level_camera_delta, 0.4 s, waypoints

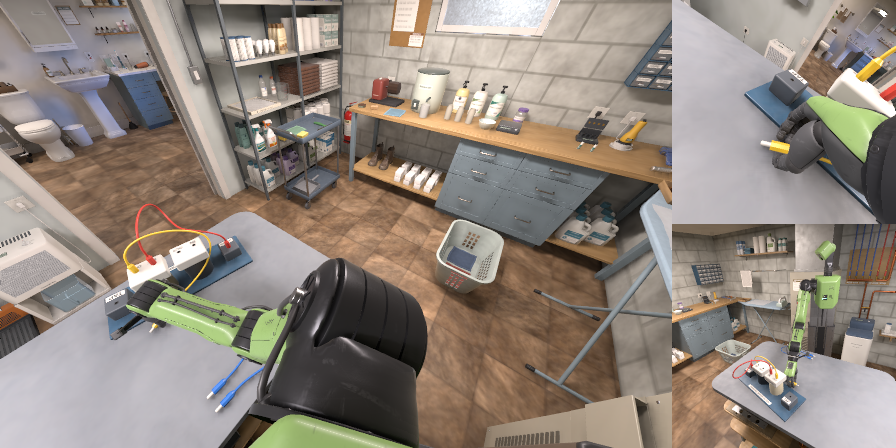R -538 680 285, -5 100 -8, -84 0 55, 24, tips 15 27 124, 24 67 125, 6 66 124, -10 40 66. Base. Head -77 44. Camera 696, 0 69 72, 100 0 0

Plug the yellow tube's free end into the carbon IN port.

R500502500500500500491t500504500i500494500m500495501r500500500 B500500500
